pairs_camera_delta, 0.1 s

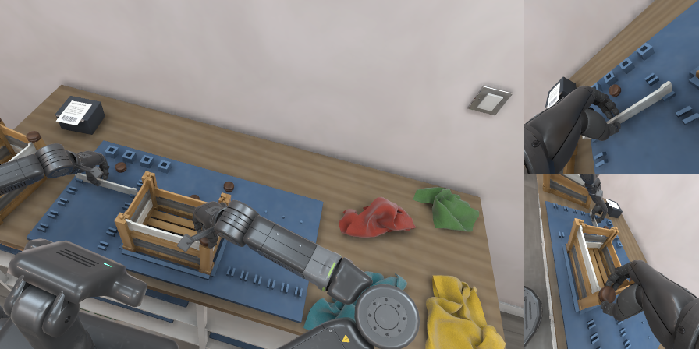R -138 154 888, -13 65 75, -51 -69 51, 28, tips 15 24 124, 24 67 126, 6 67 125, -11 42 56, -22 41 51. L -517 15 1139, -11 63 77, -25 73 -63, 12, tips 15 -34 125, 24 -61 126, 7 -60 125, -10 -40 66, -22 -39 59. Base. Camera 1003, 11 -63 -77

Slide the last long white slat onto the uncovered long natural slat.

R: position x=-2 y=+3 z=+3 rotation rx=+0.1 ry=+0.0 rz=+0.0 grip=-15 thumb thumb_x=+1 thumb_y=+12 thumb_z=-3 index index_x=-1 index_y=-6 index_z=-2 middle middle_x=+0 middle_y=-5 middle_z=-2 ring ring_x=+0 ring_y=+0 ring_z=+0 little little_x=+1 little_y=+0 little_z=+0 | L: position x=-1 y=+6 z=+7 grip=-10 thumb thumb_x=+0 thumb_y=-4 thumb_z=+0 index index_x=+0 index_y=+6 index_z=+0 middle middle_x=+0 middle_y=+5 middle_z=+0 ring ring_x=+0 ring_y=+0 ring_z=+0 little little_x=+0 little_y=+0 little_z=+0 | base forward=+0 left=+0 turn_left=+0.0
